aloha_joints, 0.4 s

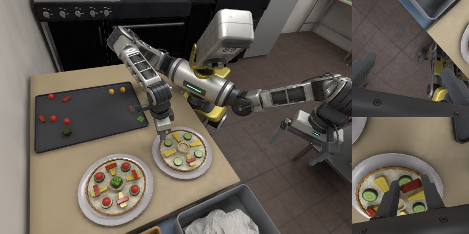R joints 130 11 -109 88 -44 83 107, 384 15 81, -10 7 -99, -64 -77 1, 36. L joints 11 132 14 89 134 -112 9, 292 413 235, 0 0 -100, 0 -100 0, 110. Torso joints 248. Base. Camera 772 232 675, -61 -27 -74, -54 83 14
[0.194, 2.305, 0.239, 1.557, 2.346, -1.947, 0.161, 1.00, 2.263, 0.191, -1.895, 1.528, -0.768, 1.443, 1.872, 0.33, 0.248, 0.000, 0.000, 0.000]

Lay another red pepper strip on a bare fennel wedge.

[0.194, 2.305, 0.239, 1.557, 2.347, -1.948, 0.161, 1.00, 2.190, 0.002, -1.908, 1.290, -0.779, 1.440, 1.894, 0.32, 0.248, 0.000, 0.000, 0.000]
